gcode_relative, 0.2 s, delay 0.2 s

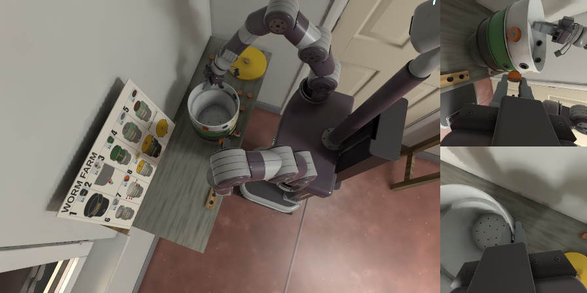R 517 -95 282, 40 29 -87, 59 -81 1, 10. L 338 140 294, 27 -82 -50, -26 -56 78, 26. Base. Camera 225 455 1310, 12 -28 -95, -94 -35 -2

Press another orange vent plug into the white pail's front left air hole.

T1 G91 G1 X-0.1 Y-0.4 Z0.0 A0.0 B0.0 C0.0 S0.1
T2 G91 G1 X0.1 Y-0.7 Z1.5 A0.1 B-0.6 C-0.6 S0.0
